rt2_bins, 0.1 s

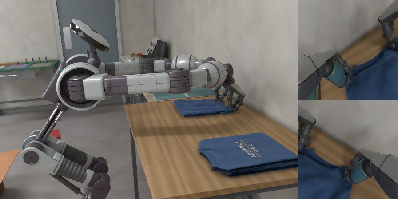R 990 -69 25, -20 2 -98, 98 -7 -20, 0, tips 23 49 154, 31 61 154, 11 62 156. L 999 139 22, -21 1 -98, -98 6 21, 0, tips 22 -44 153, 31 -62 155, 7 -59 153. Base. Camera 169 -1647 608, 18 94 -28, 98 -20 -5

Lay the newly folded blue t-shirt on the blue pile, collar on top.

0 128 128 129 128 128 128 255 128 128 128 128 128 128 128 128 128 128 128 130 128 128 128 254 128 128 128 128 128 128 128 128 128 128 128 128
